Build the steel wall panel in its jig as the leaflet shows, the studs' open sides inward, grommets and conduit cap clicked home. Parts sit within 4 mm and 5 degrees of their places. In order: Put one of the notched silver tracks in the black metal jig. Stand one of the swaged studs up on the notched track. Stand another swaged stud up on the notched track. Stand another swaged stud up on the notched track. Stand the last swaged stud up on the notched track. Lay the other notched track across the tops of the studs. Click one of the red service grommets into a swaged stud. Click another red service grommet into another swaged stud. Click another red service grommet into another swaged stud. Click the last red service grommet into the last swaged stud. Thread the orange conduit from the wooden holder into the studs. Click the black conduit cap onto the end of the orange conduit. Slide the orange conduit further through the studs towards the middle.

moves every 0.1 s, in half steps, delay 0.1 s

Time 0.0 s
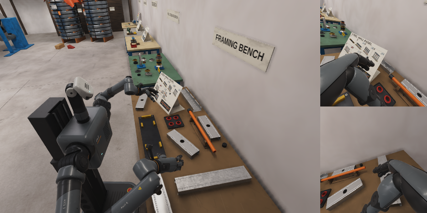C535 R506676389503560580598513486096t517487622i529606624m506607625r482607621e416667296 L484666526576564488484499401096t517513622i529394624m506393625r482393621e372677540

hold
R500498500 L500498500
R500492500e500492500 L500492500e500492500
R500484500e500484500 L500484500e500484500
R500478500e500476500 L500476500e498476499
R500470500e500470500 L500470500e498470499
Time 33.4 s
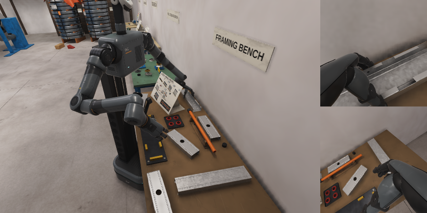C535 R490643413499562578574553458096t517487622i529606623m506607625r482607621e394615428 L569735634500594465403492479086t516504624i528402625m506402625r483402621e493620629

L498436499
L497436498
L497444498t504455499i498525501r500509501
L499468497
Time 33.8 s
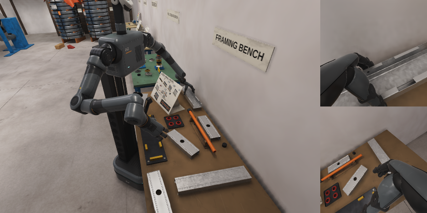C535 R490643413499562578574553458096t517487622i529606623m506607625r482607621e394615428 L569723635500594466403492479086t516504624i528402625m506402625r483401621e495604639

L500488500
hold
hold
L502468497499502497500
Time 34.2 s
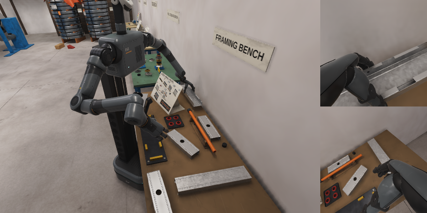C535 R491643413499562578574553458096t517487622i529606623m506607625r482607621e394615428 L569720634500594465403492479086t516504624i528402625m506402625r483402621e496600641

L501438489498504495500
L502416476498506487500t504456499i498525501r500509501
L500410463496510482500
L502408451495512477500e459450528
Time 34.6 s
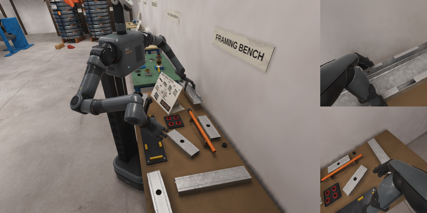C535 R491643413499562578574553458096t517487622i529606623m506607625r482607621e394615428 L570709632503593465402496481086t516504624i528402625m506402625r483402621e496590645

L501412444492512473500e454464525
L501416436490512472500e454476520
L500422429488512473500e455490516
L500428427486510472500
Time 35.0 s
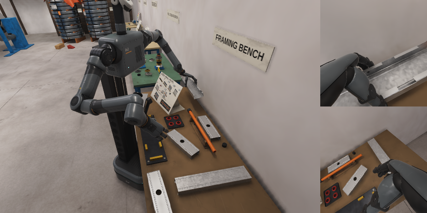C535 R490643413499562578574553458096t517487622i529606623m506607625r482607621e394616428 L570691620517590460402514490086t517505624i528402625m506402625r483402621e487580650

L496436425486508472500
L496438420486508472500
L494442416483508472500
L491448413482508474500
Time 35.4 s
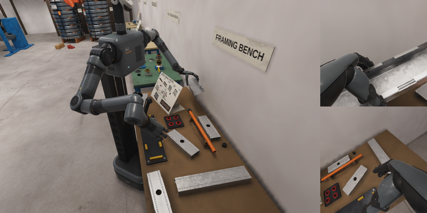C535 R490643413499562578574553458096t517487622i529606623m506607625r482607621e394615428 L570676603532580450406534495086t517505624i528403625m506402625r483402621e480580652

L488452414481508476500
L486458410483506477500
L482462408482504479500
L478468408481504480500
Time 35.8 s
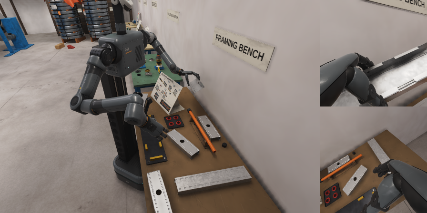C535 R490643413499562578574553458096t517487622i529606623m506607625r482607621e394615428 L569666584542566438414550494086t517505624i528403625m506402625r483402621e475588652

L476472407482504483500t503456500i499524502r499508501
L472478407483502486500i499524502r499508501e492558477
L467484406482502488500i499524502r499508501e494560474
L463492406483502490500i499524501r499508501e491564467
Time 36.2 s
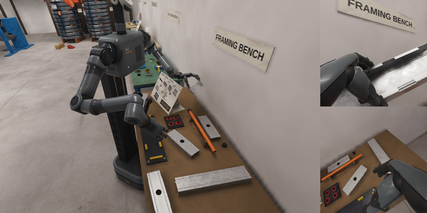C535 R490643413499562578574553458096t517487622i529606623m506607625r482607621e394615428 L564660563549552430420559489086t517505624i528403625m506402625r483402621e472600648

L459498409485500494500i499524501r499508501e488564464
L454504410488500498500i499524501r499507501e487560461
L450510413488500500500i499523501r499507501e485558457
L446516415489498503500i499523501r499507501e481554455
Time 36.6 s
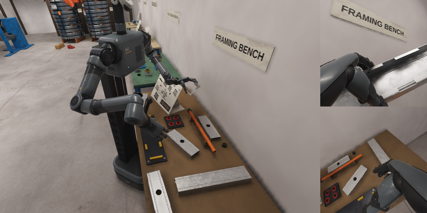C535 R490643413499562578574553458096t517487622i529606623m506607625r482607621e394615428 L555659542551541424423562482086t517506624i528404626m506403625r483403622e469614640

L442522420492498507500i499523501r499507501
L439528425495498509500i499523501r499507501
L436532430498498512500i499523501r499507501
L433538435500498516500i499523501r499507501
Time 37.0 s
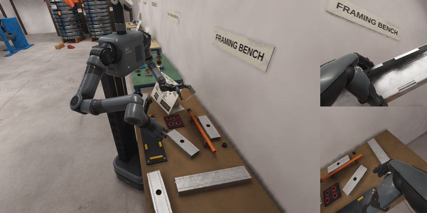C535 R490643413499562578574553458096t517487622i529606623m506607625r482607621e394615428 L543664524551538423421557477086t517506624i528404626m506403625r483403622e464626630

L432542442502498517500i499523501r499507501
L431546448504498518500i499523501r499507501
L429548451505498519500i499523501r499507501
L426552457509498521500i499523501r499507501e468516462
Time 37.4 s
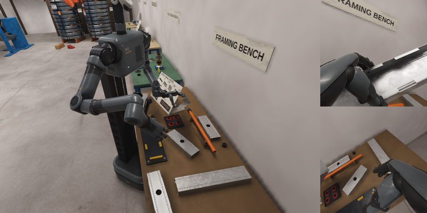C535 R490643413499562578574553458096t517487622i529606623m506607625r482607621e394615428 L528674511547546425415547476086t517506624i528404626m506403625r483403622e457632620

L427552462512498523500i499523501r499507501e469514465
L426554464513498526500t504456500i499523501r499507501e467510465
L426558468515498527500i499523501r499507501
L428558474518498526500i499523501r499506501
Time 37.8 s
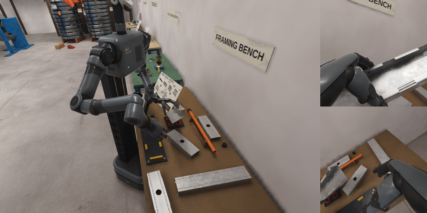C535 R490643413499562578574553458096t517487622i529606623m506607625r482607621e394615428 L512686502540559430409534477086t517506624i528404626m506403625r483403622e449635612

L426560477519500527500i499523501r499506501
L427560483519500527500i499523501r499506501
L426562484520500529500i499523501r499506501
L429560488521500528500i499523501m499515499r499506501
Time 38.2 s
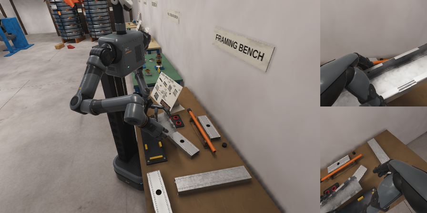C535 R490643413499562578574553458096t517487622i529606623m506607625r482607621e394615428 L496701497527575440404519479086t517505624i528403625m506403625r483403622e442637604

L431560492522500526500i499523501m499515499r498506501
L434560495524502527500i499523501m499515499r498506501
L439560498524502527500i499523501m499515499r498506500
L452550501520502522500i499523501r498506500
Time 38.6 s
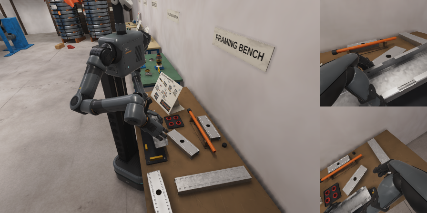C535 R490643413499562578574553458096t517487622i529606623m506607625r482607621e394615428 L480715496511588454402502481086t517505624i528403625m506403625r483403622e438637596

L463538500515502518500i499523501r498506500
L478520502509502509500i499523501r498507501
Li499523501r499507501
Li499523501r498507501
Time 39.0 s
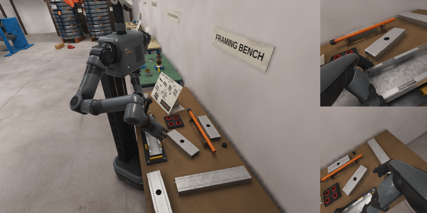C535 R490643413499562578574553458096t517487622i529606623m506607625r482607621e394615428 L472724496499594465402492481086t518505624i528403625m506403625r483403622e437638590

Li499523501r498507501
Li500524501r498507501
L503500499i500523501r498507501
L504506497497502496500i500523501r498507501
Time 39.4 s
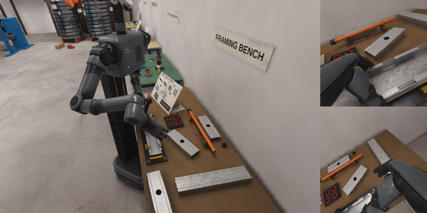C535 R490643413499562578574553458096t517487622i529606623m506607625r482607621e394615428 L471724496499594465402492482086t518505624i528403625m506403625r483403622e437638590

L502512497t502457500i500523501r498506501
L500514500i500523501r498506501
L500512500i500523501r498506501
L499512502i500523501r498506501
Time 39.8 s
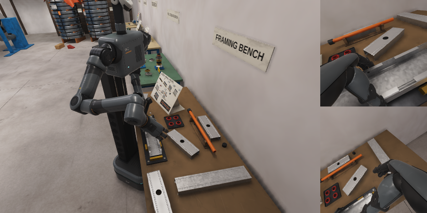C535 R490643413499562578574553458096t517487622i529606623m506607625r482607621e394615428 L472727496500593464402493483086t517505624i528403625m506403625r483403622e438638589

L500510500i500523501r498506501
L502508501i500523501r498506501
L502502501i500523501r498506501
Li500523501r498506501
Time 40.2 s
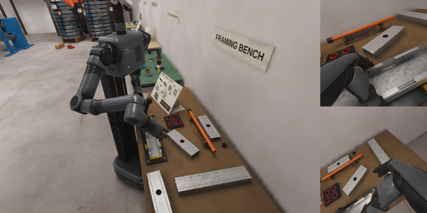C535 R490643413499562578574553458096t517487622i529606623m506607625r482607621e394615428 L472730496500593464402493483086t517505624i528403625m506403625r483402622e439639587

Li500523501r498506501
Li500523501r498506500
L500500500i500523501r498505500
L500506500i500523501r498506500
L501512503i500523501r498507501
L501512503i500523501r498507501
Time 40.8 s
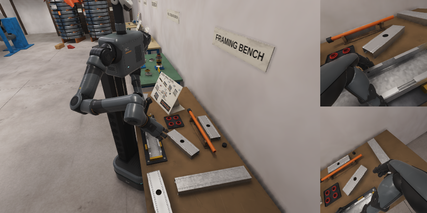C535 R490643413499562578574553458096t517487622i529606623m506607625r482607621e394615428 L472731496500593464402493483086t517505624i528403625m506403625r483402622e440639587

L501510503i500523501r498507501
L501506503i500523501r498507501
Li500523501r498507501
Li500523502m499515500r498507501
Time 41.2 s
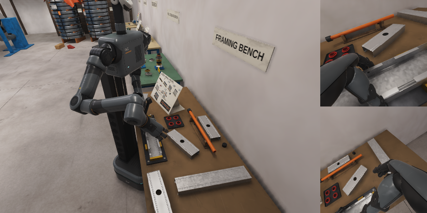C535 R490643413499562578574553458096t517487622i529606623m506607625r482607621e394615428 L472733496500593463402493483086t517505624i528403625m506403625r483403622e440639586

Li500523502m499515500r498507501
L502504501t502468502i500518502m499511500r498505501
Lt500489502i500506501m500504500r499502500
Lt500501500i500499500m500499500r500499500
Lt500501500i500499500
L500504500t500501500i500498500m500498500r500498500
Li500498500m500497500r500497500
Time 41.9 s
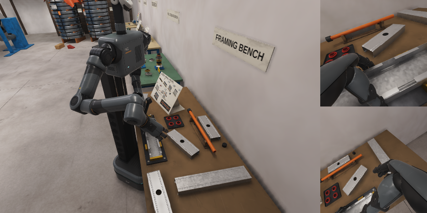C535 R490643413499562578574553458096t517487622i529606623m506607625r482607621e394615428 L472733496500593464402494483091t517509623i528401625m506402625r483402622e440639586

Lt500502499i501495499m500493500r499494500
Lt500505498i501493498m500492499r499493499
Lt500506497i501493497r499494499
Lt500503499i500497499
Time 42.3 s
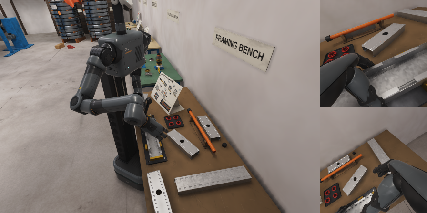C535 R490643413499562578574553458096t517487622i529606623m506607625r482607621e394615428 L472734496500593464402493483096t517512622i529395624m506395625r482396622e441639586

L499496502t500502499i500497499m500496499r500496498
L500478509t500503499i501495498m500495498r500495497
L499456518i500496498
L498434524
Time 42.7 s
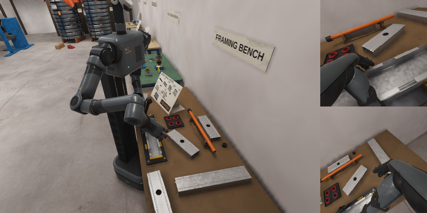C535 R490643413499562578574553458096t517487622i529606623m506607625r482607621e394615428 L472732496500593464402493483096t517516620i529391622m506390623r482391620e440639587

L500426525
L501450514
L500482504
hold
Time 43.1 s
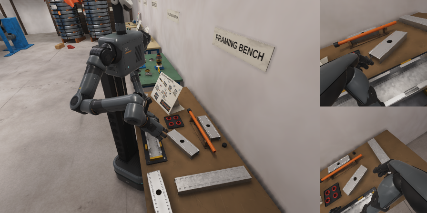C535 R490643413499562578574553458096t517487622i529606623m506607625r482607621e394615428 L472719501500593464402493483096t517518620i530389621m506388622r482388618e435636597

hold
hold
Rt500497499i500504498m500502499
Rt500489495i501513493m500508495r500505498
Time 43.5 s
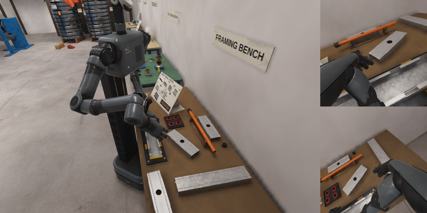C535 R490643413499562578574553458096t517487622i529606623m506607625r482607621e394615428 L472718501500593464402493483096t517518620i530389621m506388622r482388618e435636597

Rt500481489i502518488m500513491r499509495
Rt500480486i502521484m500519486r498518488
Rt500486489i502514487m500513490r498518486
Rm500511492
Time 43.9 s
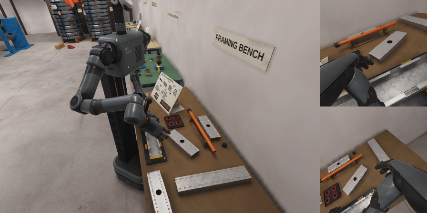C535 R490643413499562578574553458096t517470612i531622614m506620616r481616616e394615428 L472718501500593464402493483096t517518620i530389621m506388622r482388618e435636597

Rr499507493
hold
R501502503t500502502i500498503m500497503r500497503
R511516513496492495500t500506506i499492507m500491508r501491508
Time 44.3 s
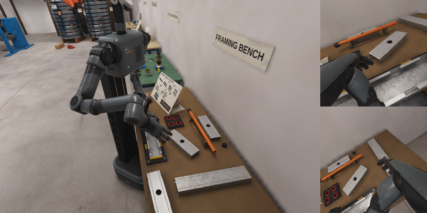C535 R490643413499562578574553458096t517463607i532630606m506631608r480630604e394615428 L472718501500593464402493483096t517518620i530389621m506388622r482388618e435636597

R519532527490484492500t500511509i499488510m500488510r501489509
R529544539487478491500t500510507i498486510m500487509r501488509
R534552546484474487500t500512507i499488508m500494504r501490507
R535554549484472484500t500509505i499494504m500494504r500495503
